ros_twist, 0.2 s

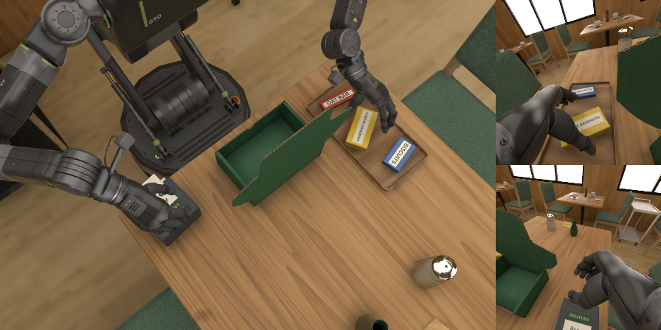R 505 -267 964, 0 53 -85, 100 1 0, 33, tips 15 23 124, 21 70 125, 4 71 125, -12 71 122, -27 73 109. L 589 245 807, 28 -27 -92, -86 -49 -12, 96, tips 15 10 124, 21 -102 125, 4 -104 125, -12 -104 122, -28 -102 103. Base. Camera 808 -312 1891, -28 21 -94, 63 78 -1

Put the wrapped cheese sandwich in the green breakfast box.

right_twist: {linear: {x: 0.000, y: 0.000, z: 0.000}, angular: {x: 0.00, y: 0.00, z: 0.00}}
right_gripper: {position: 0.033}
right_thumb: {thumb_x: 0.000, thumb_y: 0.000, thumb_z: 0.000}
right_index: {index_x: 0.000, index_y: 0.000, index_z: 0.000}
right_middle: {middle_x: 0.000, middle_y: 0.000, middle_z: 0.000}
right_ring: {ring_x: 0.000, ring_y: 0.000, ring_z: 0.000}
right_little: {little_x: 0.000, little_y: 0.000, little_z: 0.000}
left_twist: {linear: {x: -0.001, y: -0.003, z: -0.063}, angular: {x: 0.00, y: 0.00, z: 0.00}}
left_gripper: {position: 0.090}
left_thumb: {thumb_x: -0.001, thumb_y: -0.036, thumb_z: 0.003}
left_index: {index_x: 0.000, index_y: 0.021, index_z: 0.000}
left_middle: {middle_x: 0.000, middle_y: 0.030, middle_z: 0.000}
left_ring: {ring_x: 0.000, ring_y: 0.030, ring_z: 0.000}
left_little: {little_x: 0.000, little_y: 0.010, little_z: 0.005}
cmd_vel: {linear: {x: 0.000, y: 0.000}, angular: {z: 0.00}}
